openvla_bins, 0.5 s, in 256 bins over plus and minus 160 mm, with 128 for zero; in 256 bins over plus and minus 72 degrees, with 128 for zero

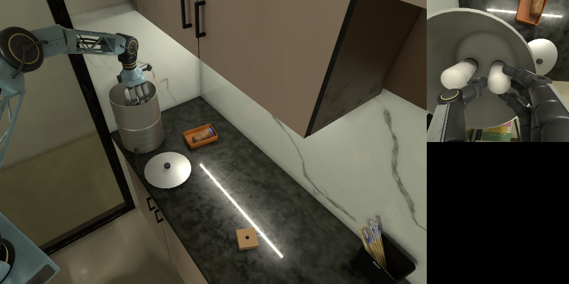R -364 -203 1364, -1 70 71, 60 57 -56, 44, tips 0 -32 176, 30 17 178, 0 35 178, -30 11 177. Camera 1141, 1 -70 -72

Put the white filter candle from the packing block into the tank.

126 114 117 128 121 121 87 128 122 128 128 134 128 128 133 128 128 133 128
